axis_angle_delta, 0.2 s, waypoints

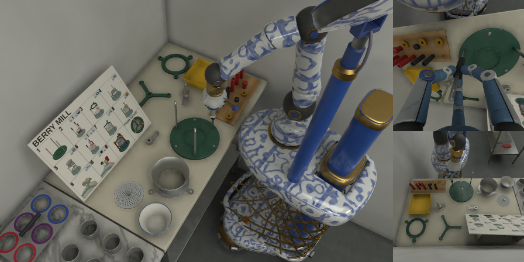R 324 139 140, 13 -17 -98, 42 90 -11, 12, tips 0 -14 146, 12 7 146, -13 7 146. Base. Camera -192 838 1222, 38 -44 -82, -75 -66 1

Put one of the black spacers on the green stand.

position: -0.1 0.1 -2.3; rotation: -0.83 -0.56 0.00 8.1; gripper: 0.0; thumb: 0.1 1.0 -0.5; index: -1.5 -0.8 -0.8; middle: 1.2 -0.5 -0.6
base: 0.0 0.0 0.0
